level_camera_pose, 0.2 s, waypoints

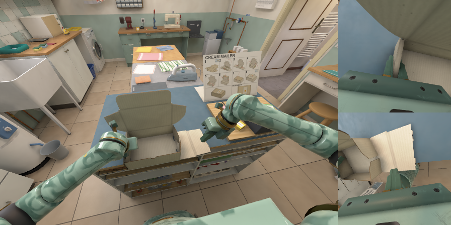R 152 438 264, -38 93 0, 91 37 17, 0. L -192 493 266, -11 86 49, 98 1 20, 9. Base. Head -12 46. Camera 524, 0 72 70, 100 0 0
R538609316462593500591537517000 L452623317489586549598501520009 B500500500 E500500

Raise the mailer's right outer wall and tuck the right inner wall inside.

R551615312451587504586547518000 L452624316488587549598502520006
